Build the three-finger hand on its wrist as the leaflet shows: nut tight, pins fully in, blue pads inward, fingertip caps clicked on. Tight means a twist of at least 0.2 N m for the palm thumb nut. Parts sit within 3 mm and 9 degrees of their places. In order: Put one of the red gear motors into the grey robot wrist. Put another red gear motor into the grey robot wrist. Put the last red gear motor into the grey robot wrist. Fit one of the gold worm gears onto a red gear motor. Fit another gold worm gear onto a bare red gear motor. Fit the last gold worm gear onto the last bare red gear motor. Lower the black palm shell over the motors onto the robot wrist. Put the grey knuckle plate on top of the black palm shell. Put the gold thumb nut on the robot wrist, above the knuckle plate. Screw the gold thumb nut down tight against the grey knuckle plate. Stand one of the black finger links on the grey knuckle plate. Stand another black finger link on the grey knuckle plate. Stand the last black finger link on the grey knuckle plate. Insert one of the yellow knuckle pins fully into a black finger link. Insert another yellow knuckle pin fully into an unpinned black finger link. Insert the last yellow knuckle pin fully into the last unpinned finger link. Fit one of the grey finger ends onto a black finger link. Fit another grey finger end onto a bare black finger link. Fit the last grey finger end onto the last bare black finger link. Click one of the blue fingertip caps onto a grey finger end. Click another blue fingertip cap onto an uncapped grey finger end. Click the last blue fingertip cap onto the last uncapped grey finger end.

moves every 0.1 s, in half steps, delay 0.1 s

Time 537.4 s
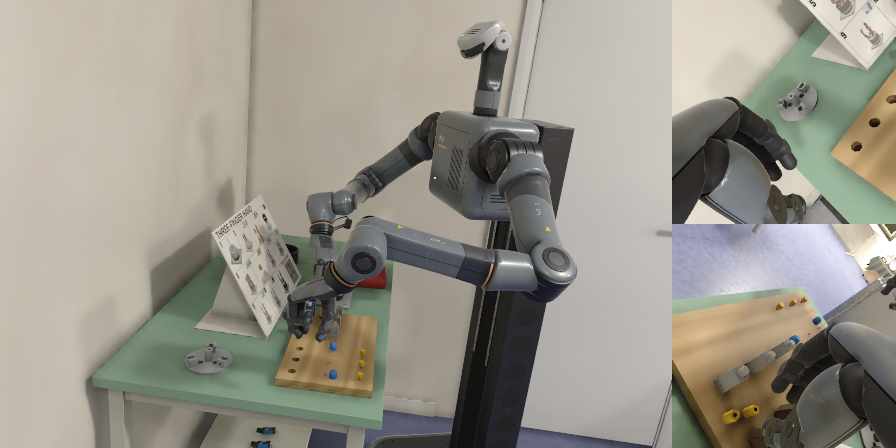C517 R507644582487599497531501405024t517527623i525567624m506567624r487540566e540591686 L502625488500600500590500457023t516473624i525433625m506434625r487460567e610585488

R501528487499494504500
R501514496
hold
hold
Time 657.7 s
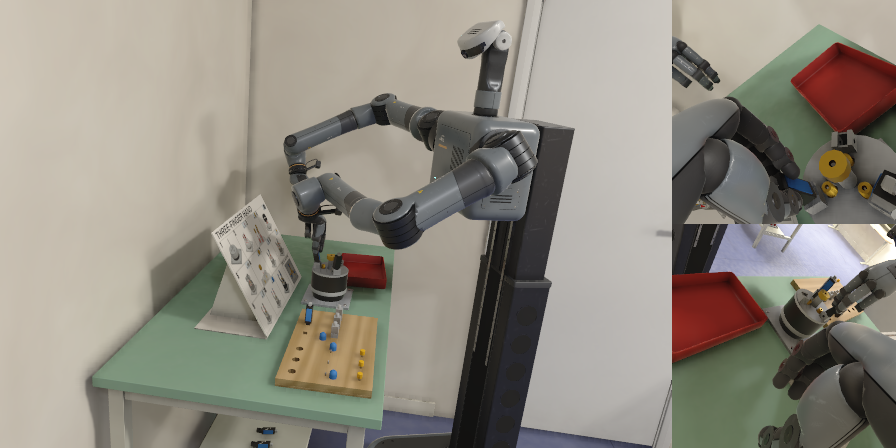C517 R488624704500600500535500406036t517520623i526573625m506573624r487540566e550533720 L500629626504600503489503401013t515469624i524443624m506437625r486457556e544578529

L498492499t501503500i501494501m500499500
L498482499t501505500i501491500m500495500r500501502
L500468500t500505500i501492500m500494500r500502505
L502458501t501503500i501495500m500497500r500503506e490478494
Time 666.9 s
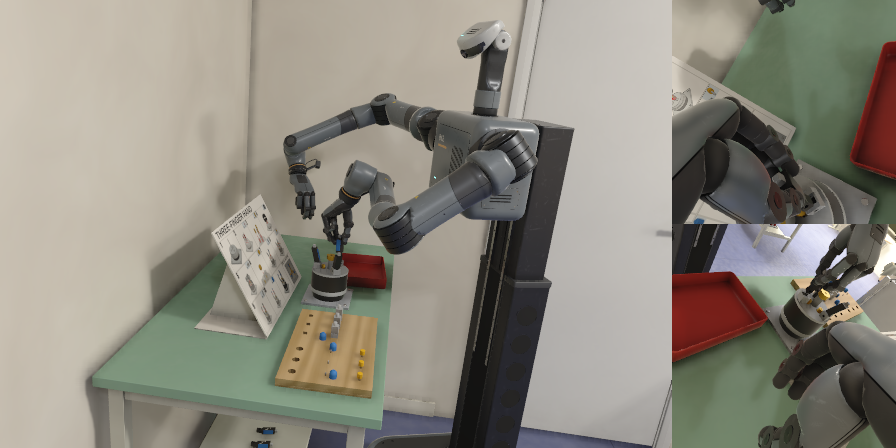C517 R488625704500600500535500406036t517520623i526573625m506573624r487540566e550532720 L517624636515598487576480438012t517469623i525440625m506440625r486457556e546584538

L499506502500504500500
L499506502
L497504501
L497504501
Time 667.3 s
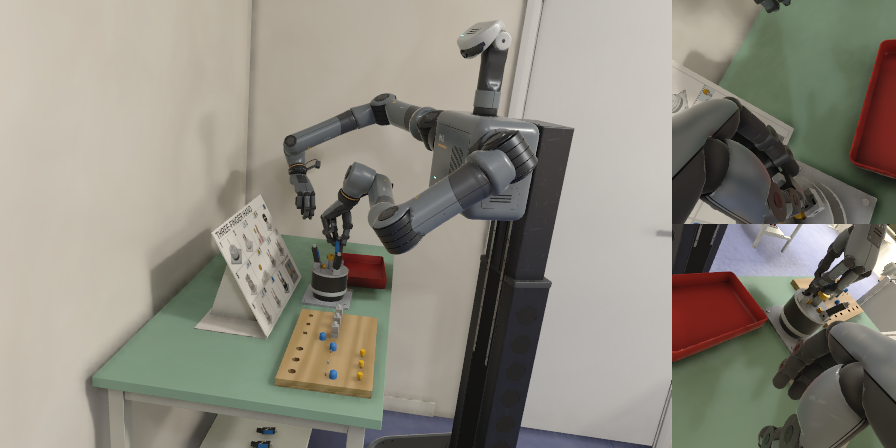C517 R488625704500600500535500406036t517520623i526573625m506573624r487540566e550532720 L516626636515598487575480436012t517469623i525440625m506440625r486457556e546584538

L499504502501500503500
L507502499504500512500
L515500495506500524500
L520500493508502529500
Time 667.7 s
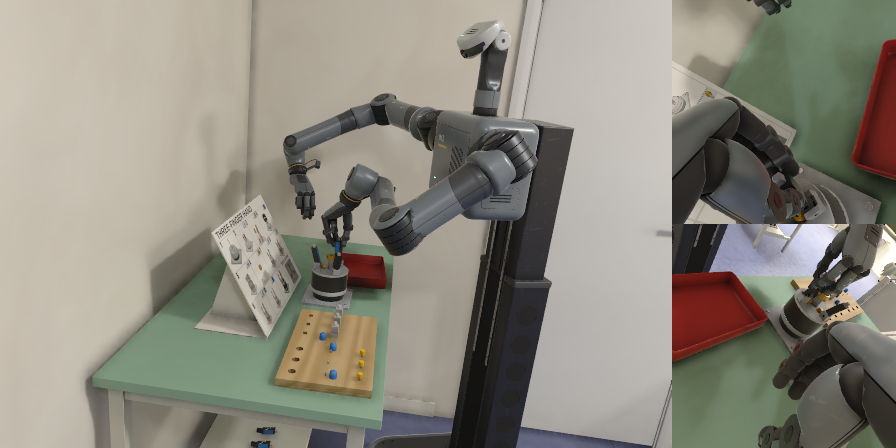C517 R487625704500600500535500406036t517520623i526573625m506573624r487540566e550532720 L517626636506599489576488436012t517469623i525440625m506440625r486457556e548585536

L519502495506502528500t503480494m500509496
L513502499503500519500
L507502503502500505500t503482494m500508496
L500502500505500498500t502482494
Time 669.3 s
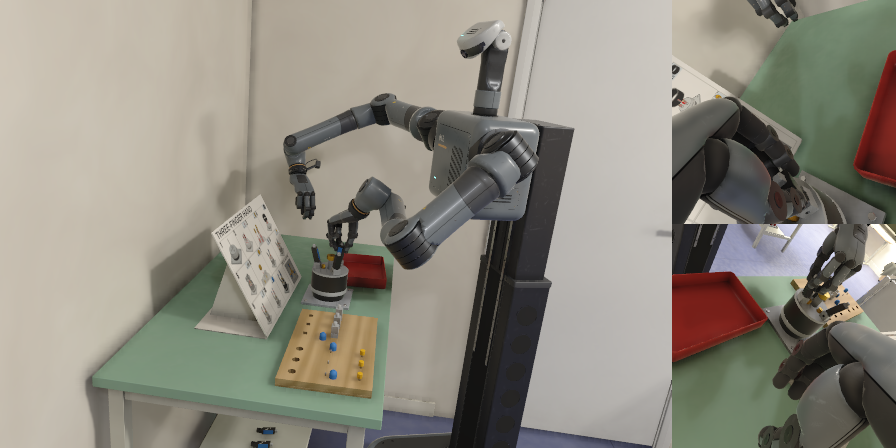C517 R488625704500600500535500406036t517520623i526573625m506573624r487540566e550532720 L519630635498600500576501435012t517469624i525440625m506440624r486457556e553589529

hold
Lt500490497i500506498m500504498
Lt500499500i500501500m500501500
L501498498t500501500i500499500m500499500
Lt500501500i500498500m500498500
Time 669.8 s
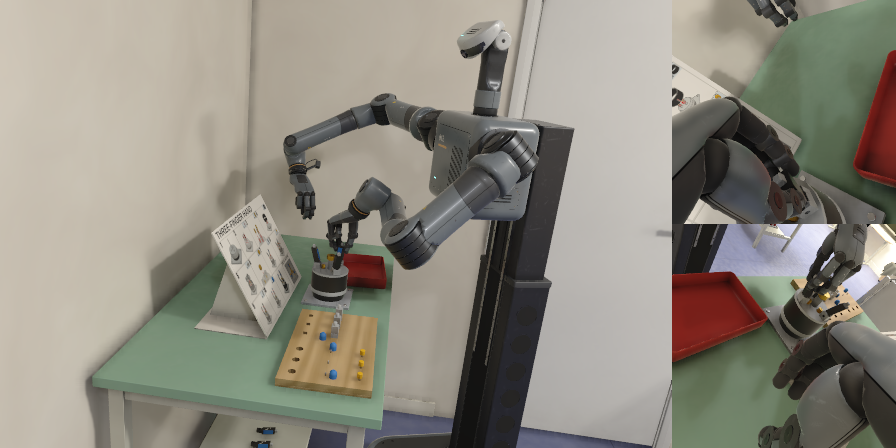C517 R488625704500600500535500406036t517520623i526573625m506573624r487540566e550532720 L519630635498600500576501435014t517470624i525440626m506440625r486457556e553589529

L500492500t500501500i500498500m500498500
L500482500t500502500i500497500m500497500e490490498
L500468500t500506500i501492500m500494500r500501504
L498460499t500504500i501494499r500501505
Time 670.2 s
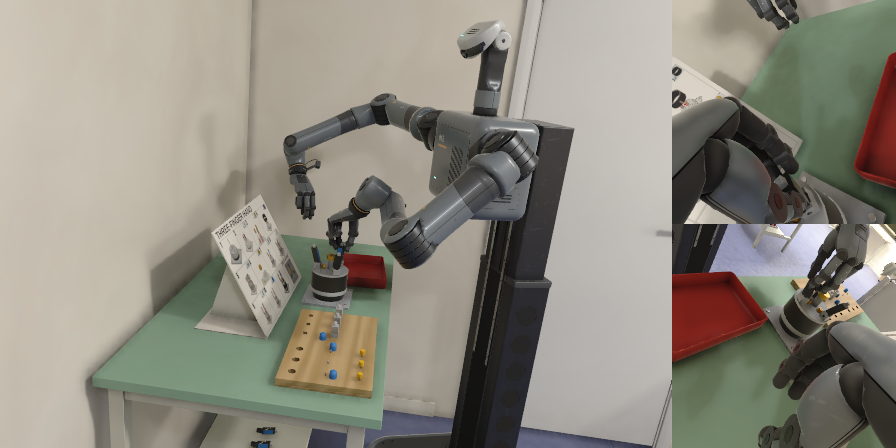C517 R488625704500600500535500406036t517520623i526573625m506573624r487540566e550533720 L519627635498600500576501435019t517472624i525437626m506437625r486457556e551587529

L500464500t500501500r500501505
L500474500r500501505
L500486500r500501505
Lr500501504
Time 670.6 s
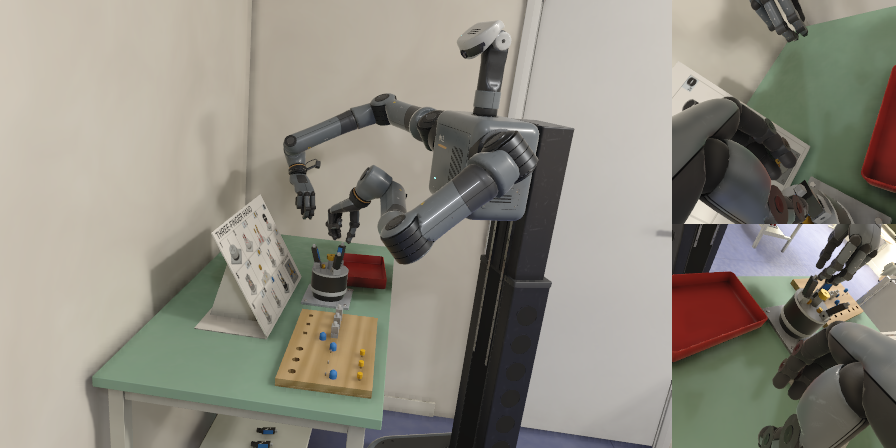C517 R488625704500600500535500406036t517520623i526573625m506573624r487540566e550533720 L519620635498600500576501435026t517475624i525431625m506432625r487459563e550586529

Li500501500
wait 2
Lt500501500i500498501
Lt499509501i501489502m500508494
Lt499523501i502477502m500519479
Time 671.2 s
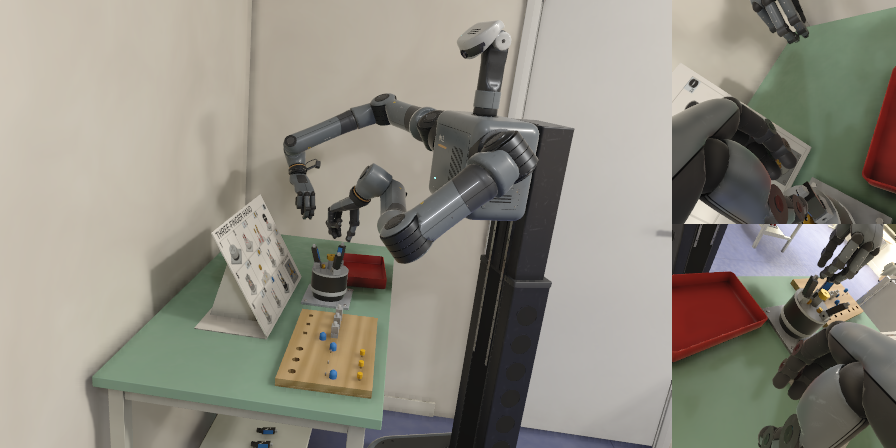C517 R488625704500600500535500406036t517520623i526573625m506573624r487540566e550533720 L518620635498600500576501435027t517475624i526431625m506432624r487460566e550586529

Lt500532499i503472500m500521464
Lt501529497i503474497m500513462
Lm500505473
Lt500508498m500502489
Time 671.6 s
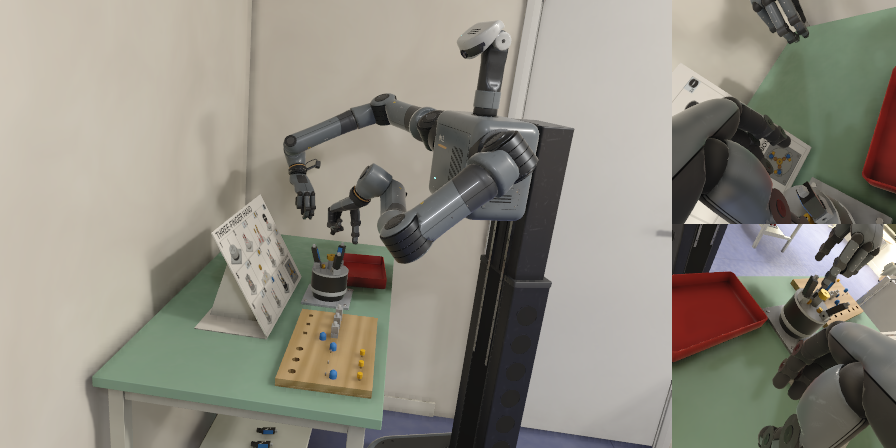C517 R488625704500600500535500406036t517520623i526573625m506573624r487540566e550533720 L518620635498600500576501435065t517508623i529398625m506455583r487460566e550586529

Lm500501495
hold
L501496498t500495502i500506501
L501490498t500489502i499511501
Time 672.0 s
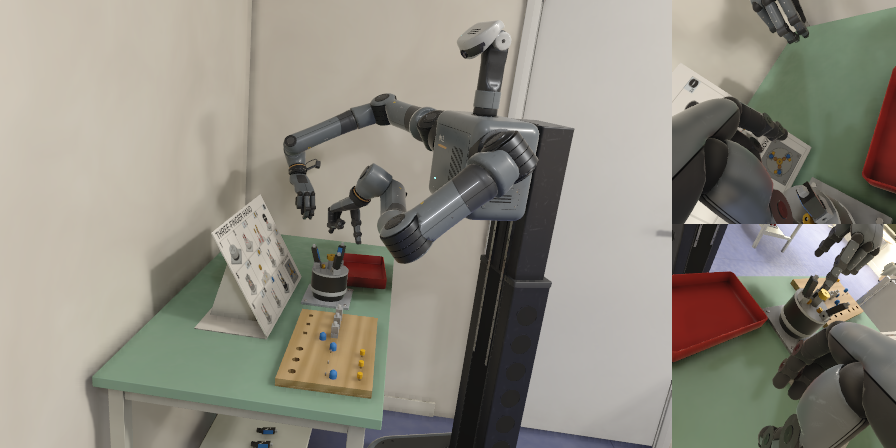C517 R488625704500600500535500406036t517520623i526573625m506573624r487540566e550533720 L519620634499600500576501435068t517512622i529398625m506456575r487460566e550586529

L500478500t500488501i499510500
L500466500t500489501i499507499
L502456501t500493500i499507499
L501448498i499511500
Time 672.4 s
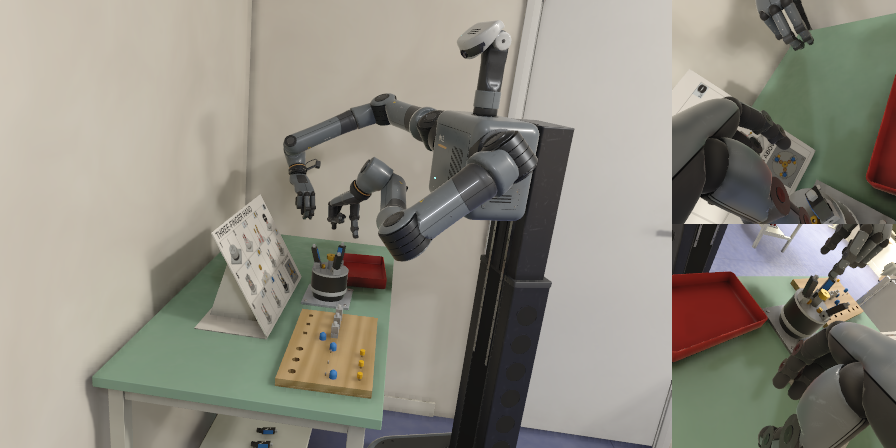C517 R488625704500600500535500406036t517520623i526573625m506573624r487540566e550533720 L519613634498600500576501435047t517497625i527410625m506456575r487460566e548584530

L501452487501502498500t500497498i499511500
L502468473503502497500t500492499i499511500
L505492450506502491500t500489500i499512500e519496447
L506516427507504488500t500489500i499512500
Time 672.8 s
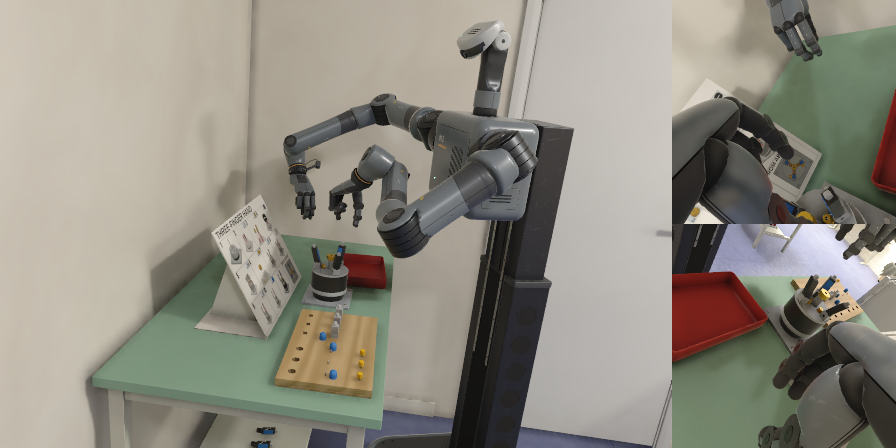C517 R488625704500600500535500406036t517520623i526573625m506573624r487540566e550533720 L519607629501600502575500434033t517490624i526425625m506456575r487460566e549582524

L506534410509504484500t500490500i500506500
L510544400509506482500t500492500i500505500
L510548399511506483500t500491500
L509550398509506482500t500500499i500504499
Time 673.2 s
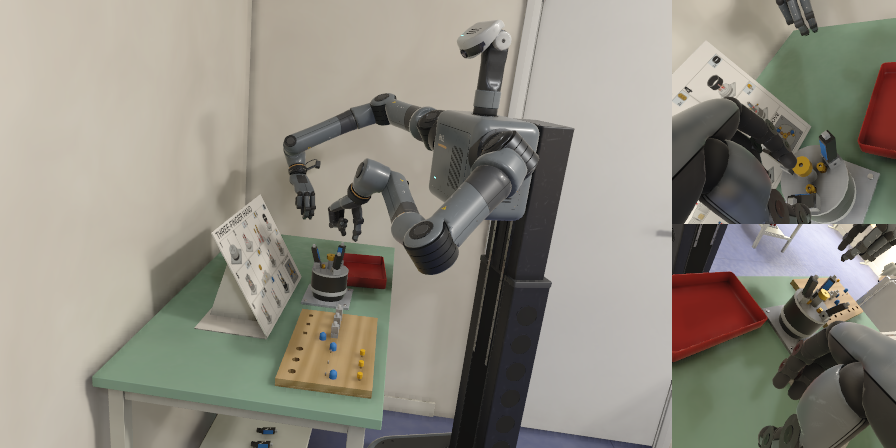C517 R488625704500600500535500406036t517520623i526573625m506573624r487540566e550532720 L521615608513599509573497431018t517479624i525433625m506456575r487460566e564582503

L509550398509506482500t500492498i499511497m500500498r500500499
L509550398509506482500t500497500i500501500m500500499r500500501
L509550398509506482500i500497501
L509550398507504481500t500501501i501495501m500500501r500500501
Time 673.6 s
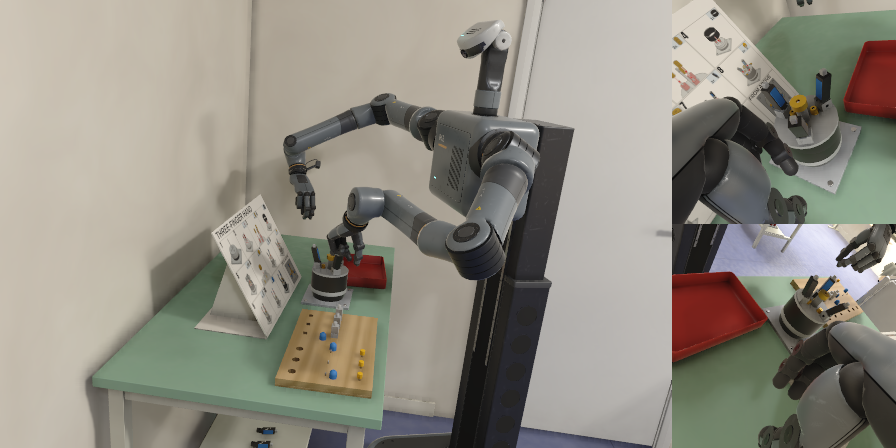C517 R488625704500600500535500406036t517520623i526573625m506573624r487540566e550532720 L524626587526595515568493427012t517474623i525437625m506456574r487460567e580575488

L507550395508504480500t500499500i500498500
L509550396508506480500t500498500i500499500
L509550398509506482500
L509550398509506482500
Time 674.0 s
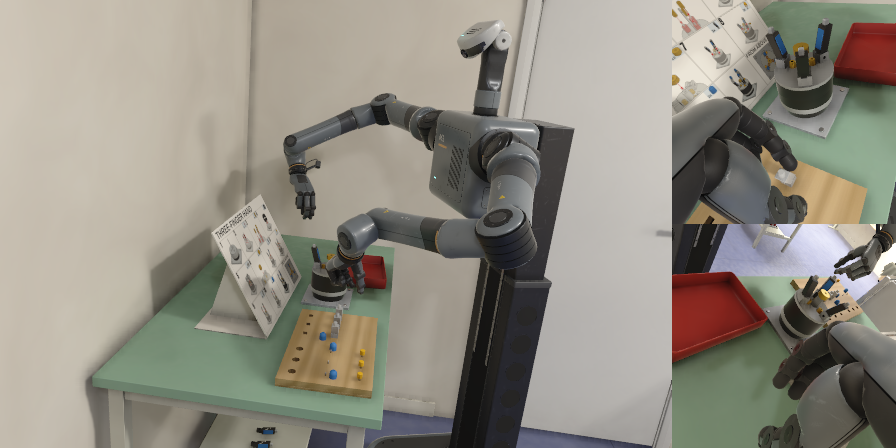C517 R488625704500600500535500406036t517520623i526573625m506573624r487540566e550532720 L526637564539590520565489425012t517473623i525434625m506456575r487460567e588566481

L509550398508506480500
L510550399508508480500
L510546405507508481500
L508540415506506485500
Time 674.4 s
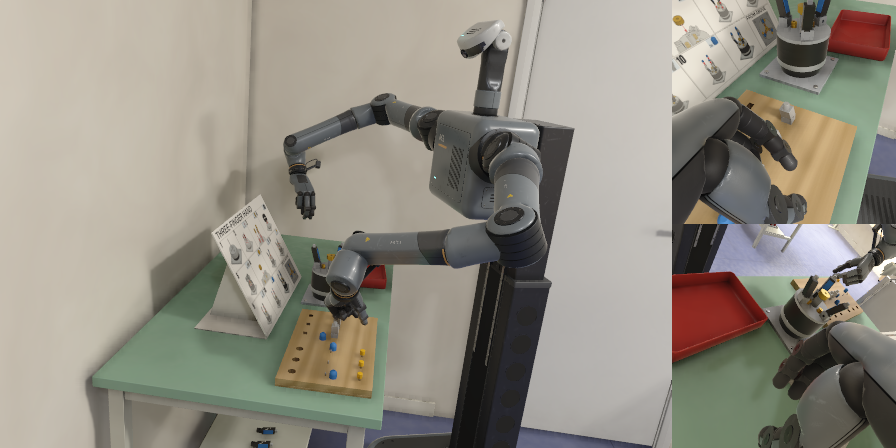C517 R488625704500600500535500406036t517520623i526573625m506573624r487540566e550532720 L529647543552582524559485421011t517473623i525434625m506456575r487460567e591567481

L507532434503504486500
L504522457502502490500
L503512477
L501504492
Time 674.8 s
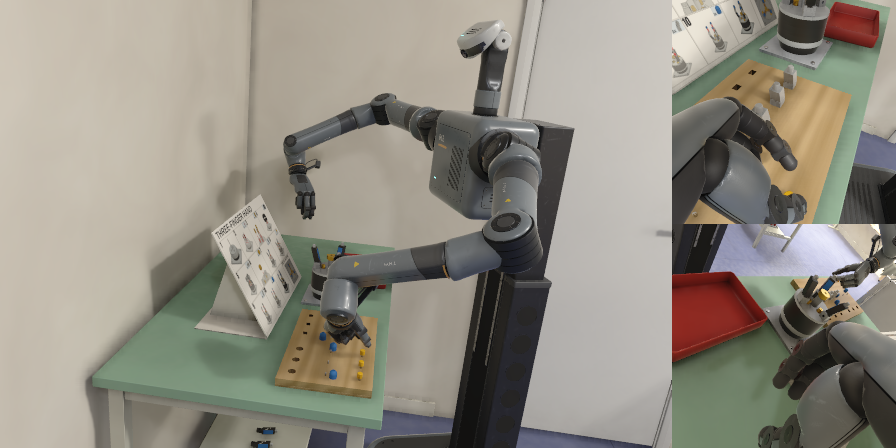C517 R488625704500600500535500406036t517520623i526573625m506573624r487540566e550532720 L530652532558577525557483419011t517473623i525434625m506456575r487460567e590569482

L501500498500502500500
hold
L500500500
hold
hold
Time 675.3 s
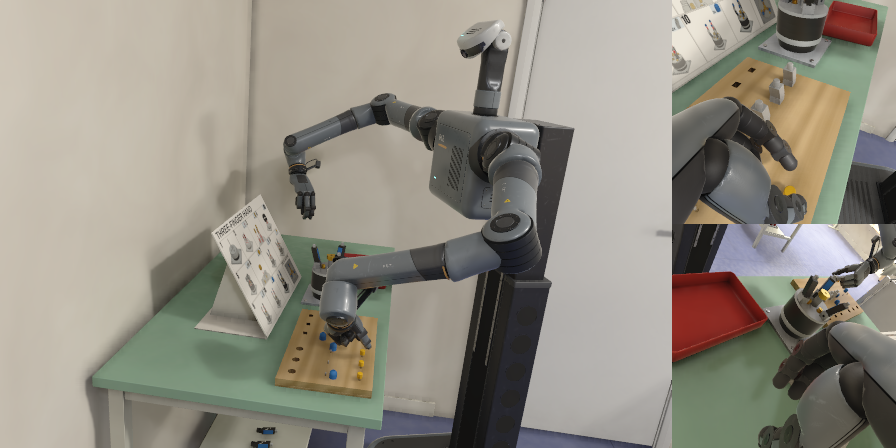C517 R488625704500600500535500406036t517520623i526573625m506573624r487540566e550532720 L530652532558577525556483419011t517473623i525434625m506456575r487460567e590569482

L500506500
L500514500501500498500e490506504
L500524500e489508506
L498528499
L500524500500502500500
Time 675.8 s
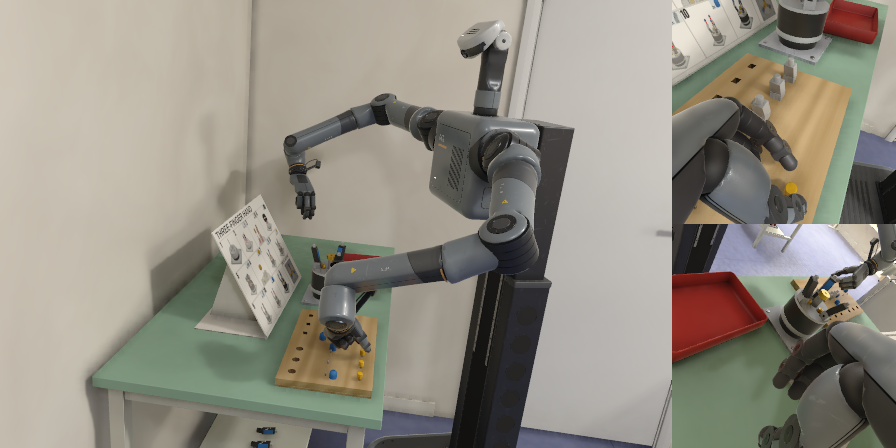C517 R488625704500600500535500406036t517520623i526573625m506573624r487540566e550532720 L530656532559577525556483419011t517473623i525434625m506456575r487460567e588571483

L501516498
L500508500
hold
hold
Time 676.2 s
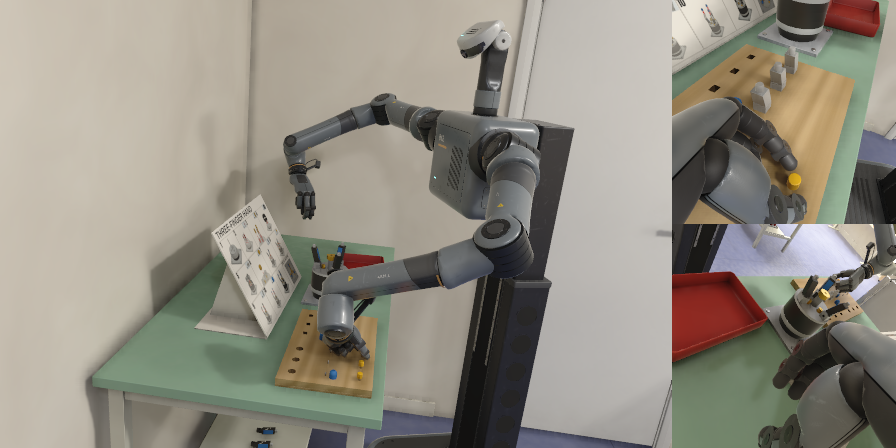C517 R488625704500600500535500406036t517520623i526573625m506573624r487540566e550532720 L530659532559577525555483418011t517473623i525434625m506456575r487460567e587573484

hold
Lt500496500i500505500
hold
Lt500496500i500505500
Lt500496500i500505500
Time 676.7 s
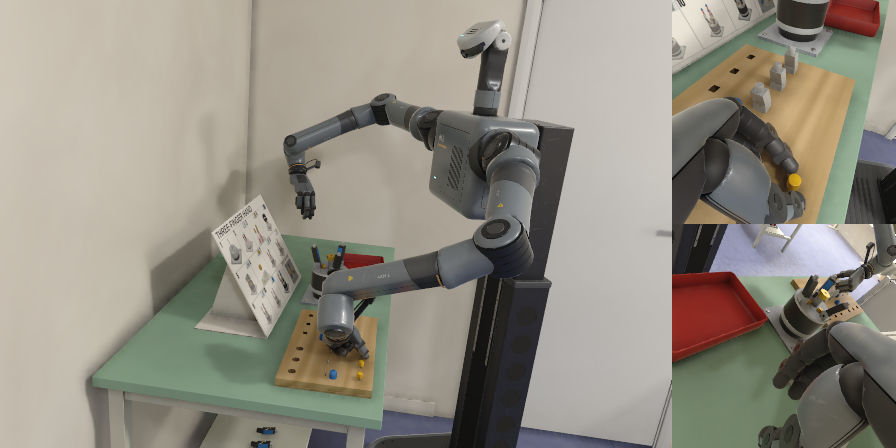C517 R488625704500600500535500406036t517520623i526573625m506573624r487540566e550532720 L530659532559577524555483418005t517469623i525439625m506456575r487460567e587573484

Lt500496500i500505500
Lt500496500i500505500
Lt499500500i500501500
Lt500496499i499505498m500500499r500500499
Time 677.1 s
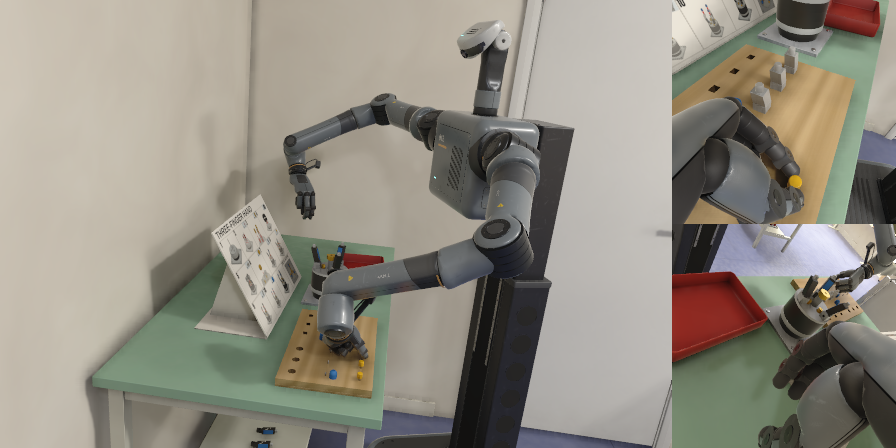C517 R488625704500600500535500406036t517520623i526573625m506573624r487540566e550532720 L530658532559577524555483418001t517467624i524442626m506456575r487460567e587573484

Lt501492497i499509496m500500497r500500497
Lt502489496i499512495
Li499510496m500500497r500500497
Lt502489497i499511496m500500497r500500497
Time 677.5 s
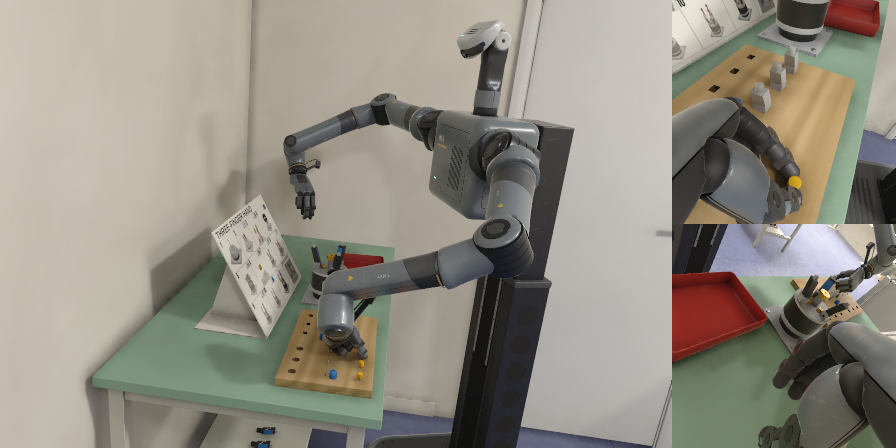C517 R488625704500600500535500406036t517520623i526573625m506573624r487540566e550532720 L530659532559577524555483418000t516465623i524444624m506456572r487460564e587573484

Lm500500497r500500497
Lt502493499i499507498m500500497r500500497
Lt503497499i500505498m500500497r500500497
L500498500m500500497r500499498
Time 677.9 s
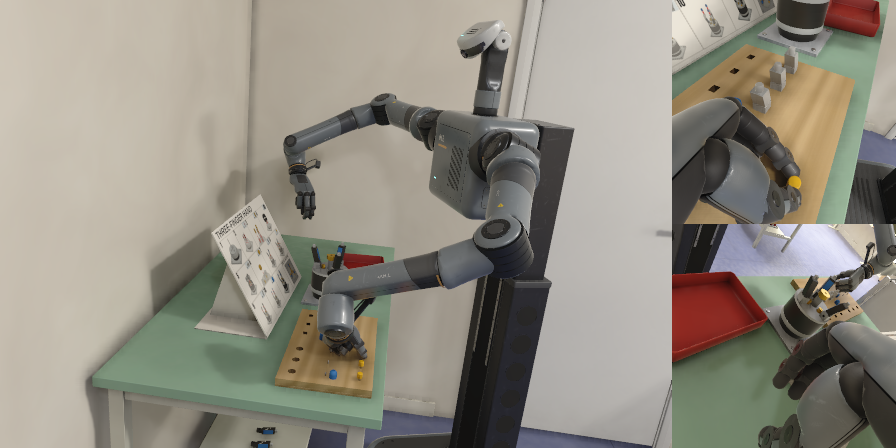C517 R488625704500600500535500406036t517520623i526573625m506573624r487540566e550532720 L530658532559577524555483418000t516465623i524443625m506456568r487460560e587573484

L500492500
L502480501t502495499
L501470503
L505462515498504506500
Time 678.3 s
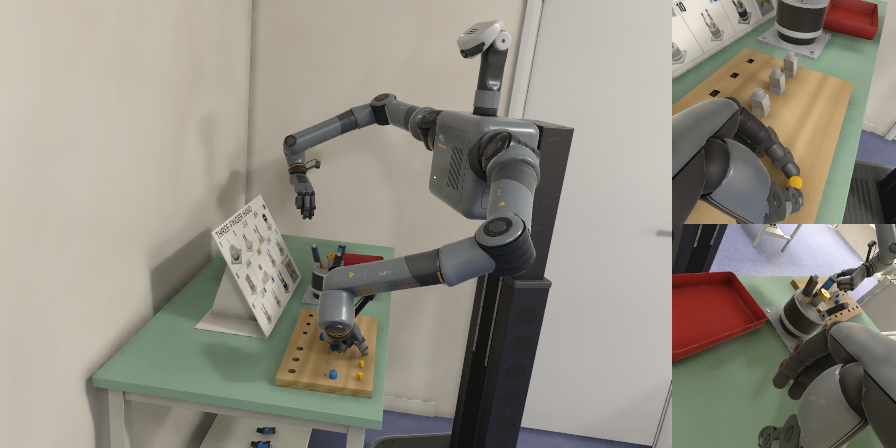C517 R488625704500600500535500406036t517520623i526573625m506573624r487540566e550532720 L530655532559577524555483418000t517466623i524444624m506456566r487459559e588571483

L509458532493512512500
L515462553489520522500m500500501
L519470577486528531500
L525476594484534539500
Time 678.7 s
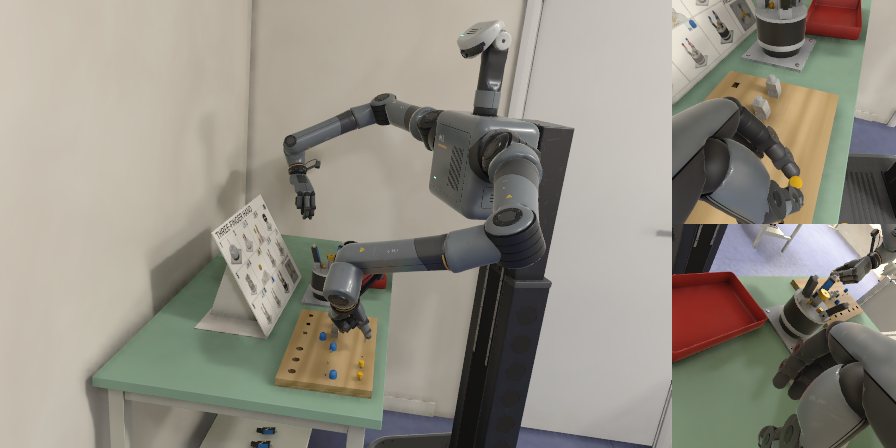C517 R488625704500600500535500406036t517520623i526573625m506573624r487540566e550533720 L533647543549587510546484413000t517466623i524444624m506456567r487459559e590565480

L527478604485538543500i499504499
L528480608487540549500t501494499i499505499
L528482608491540550500t501495499
L527482605495540550500t501494499i499506498m500500499
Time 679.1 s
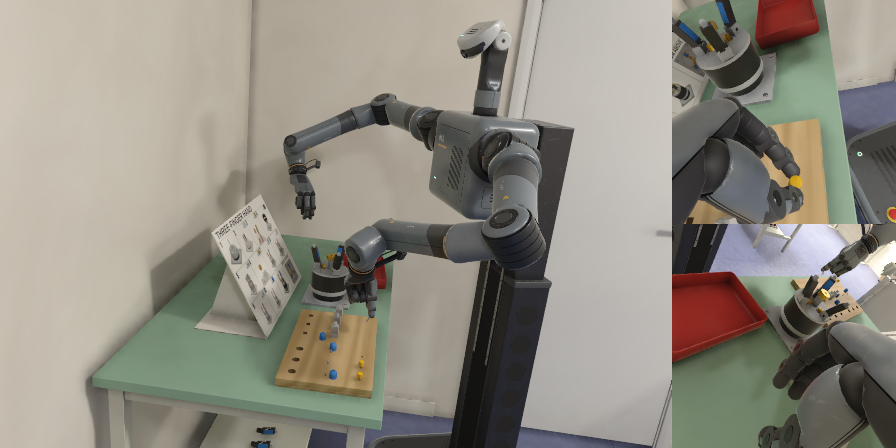C517 R488625704500600500535500406036t517520623i526573625m506573624r487540566e550532720 L537644565517598490524486404000t517466623i524443625m506456567r487459559e590569482

L521482603499540551500t502495499
L512482604501540552500t502494498i500507497r500499499
L502484602503540551500t502495498i500505498
L490484600507540552500t501493498i499506498
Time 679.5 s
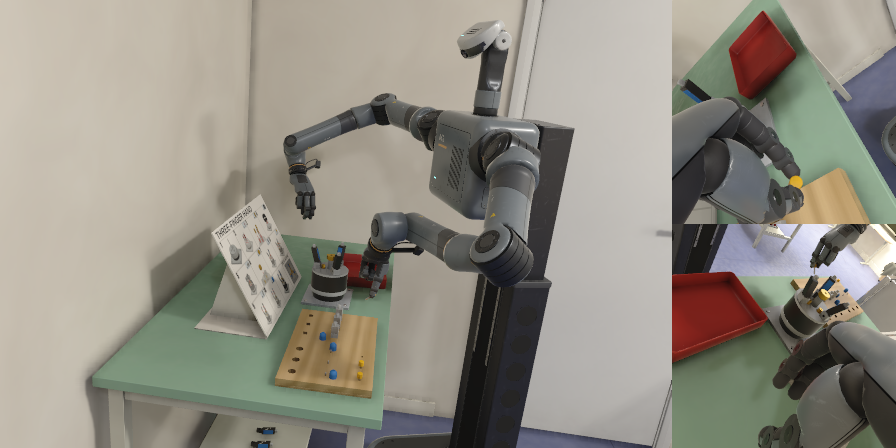C517 R488624704500600500535500406036t517520623i526573625m506573624r487540566e550532720 L539640587477597490499490401000t517466623i524444625m506456566r487458558e587581489

L481486596510540551500t501492498i499507497m500499499r500500499
L475486595515540549500t501491498i499509497m500499498
L471488594517540548500t502491497i499510496
L473492588519538544500t503489497i499511496r500499499
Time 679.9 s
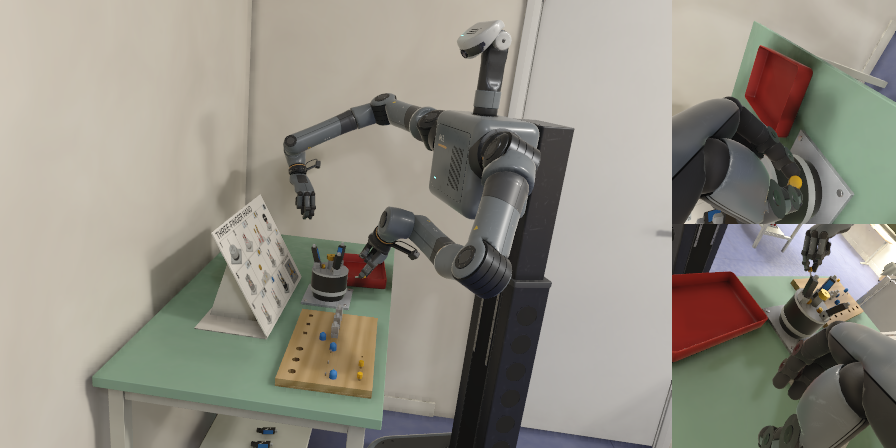C517 R488625704500600500535500406036t517520623i526573625m506573624r487540566e550532720 L533636609444582511472493404000t516465623i524444625m506455564r487458557e581590499

L475500578519534540500m500500499
L480508561518526531500
L486514542513520520500t503490497
L490518524508512512500
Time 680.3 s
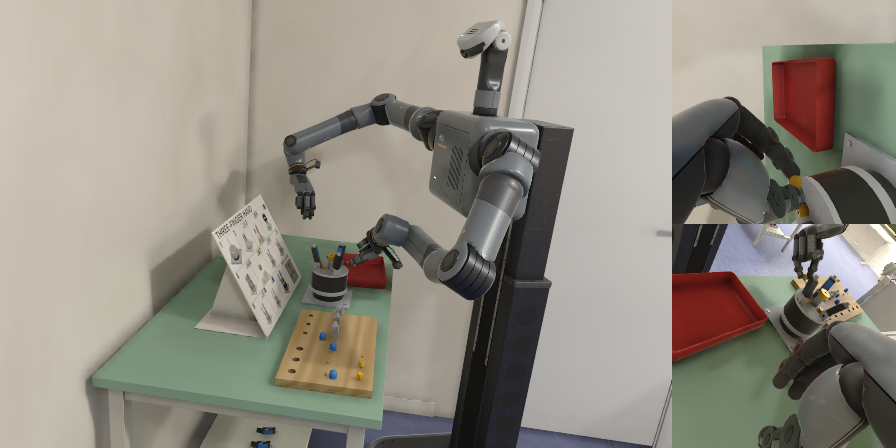C517 R488625704500600500535500406036t517520623i526573625m506573624r487540566e550532720 L528637624431565532454495411000t516465623i524444625m506455563r486457557e577594505

L494518509t503492497i499509496
L497514501t502495499i499506498
Lt502496499i499505498m500500501r500501501
Lm500501502
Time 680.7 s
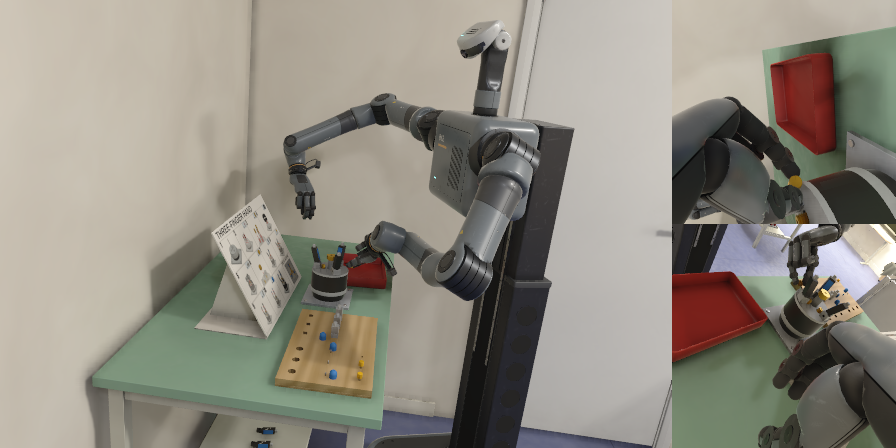C517 R488625704500600500535500406036t517520623i526573625m506573624r487540566e550532720 L527639625430563535453496412000t517466623i524444625m506455564r486457557e578595506

Lr500501502
Lm500501502
hold
hold
L497500501501496503500
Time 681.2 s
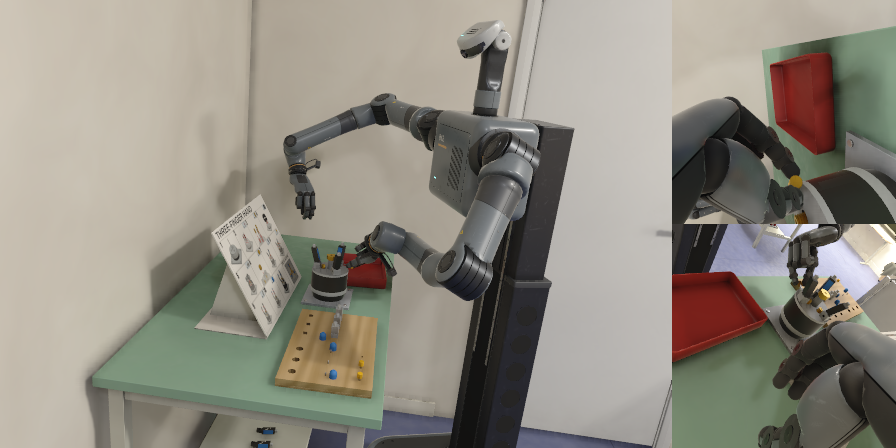C517 R488625704500600500535500406036t517520623i526573625m506573624r487540566e550532720 L527639625430563534453496412000t517466623i524444625m506456566r487458559e578595506

L497502503502492505500
L498502506502488505500
L498502506503488503500
hold
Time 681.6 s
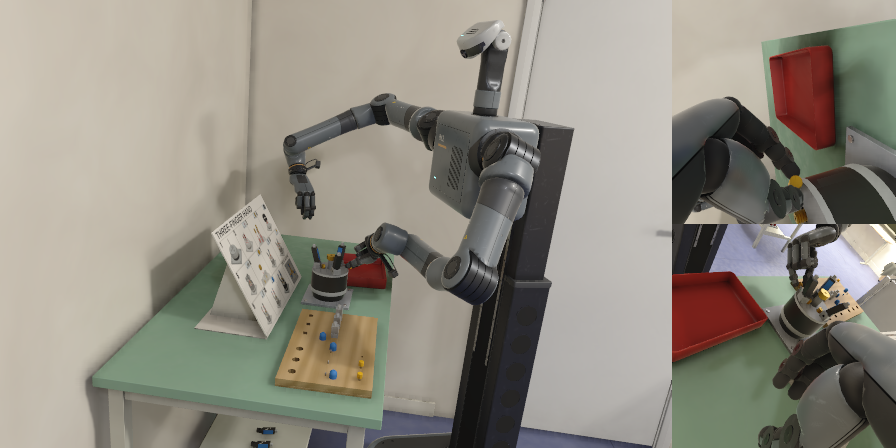C517 R488625704500600500535500406036t517520623i526573625m506573624r487540566e550532720 L526640626427560531458496409000t517466623i524444625m506456566r487458559e584600509

hold
hold
L498500499498502499500
L498500499496504499500
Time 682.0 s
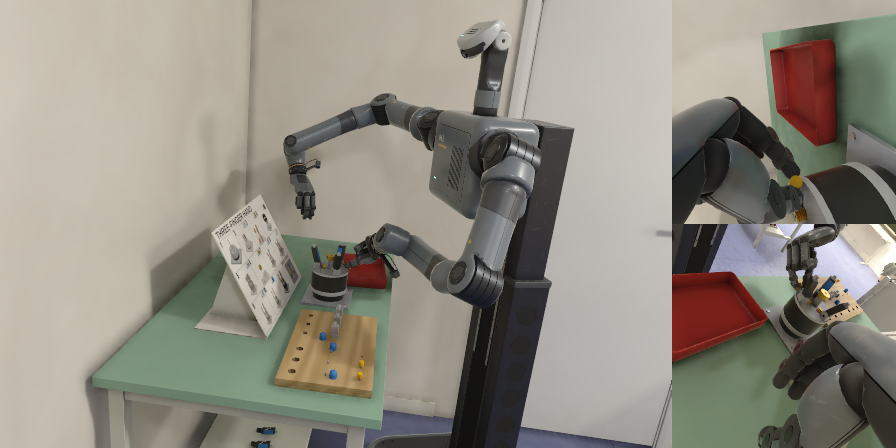C517 R487625704500600500535500406036t517520623i526573625m506573624r487540566e550532720 L526640626426560530460496408000t517466623i524444625m506456566r487458559e584600509

hold
L497500501
L497500501
L497500503
